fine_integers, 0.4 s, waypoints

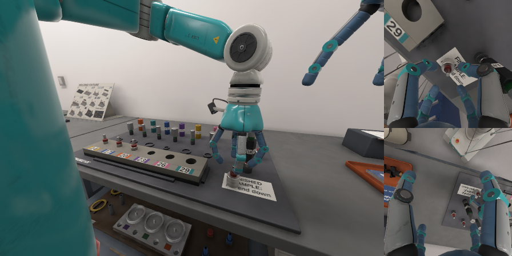R 417 45 1094, 0 0 -100, 0 100 0, 126, tips 0 -73 123, 72 0 123, 0 72 123, -72 0 123. L 373 201 925, -1 0 -100, 80 61 -1, 50, tips 0 31 123, 32 0 123, 0 -32 123, -32 0 123. Base. Head 50 18. Camera 137 71 1081, 61 73 -30, 77 -64 0
41657,4490,109430,-1,-31402,-11,12610,0,-7256,12321,7238,0,12328,0,7239,12327,-7238,0,12328,37349,20148,92528,-13892,-28049,148,4953,0,3098,12310,3181,0,12311,0,-3195,12290,-3162,0,12304,0,0,0,8725,3057

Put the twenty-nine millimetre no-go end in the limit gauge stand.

41640,4455,109398,-2,-31408,-8,12610,0,-7253,12323,7235,0,12329,0,7235,12329,-7235,0,12329,37349,20148,88528,-13892,-28097,170,2687,0,1824,12310,1943,0,12319,0,-2095,12290,-1922,0,12312,-35,0,-1,8718,3060
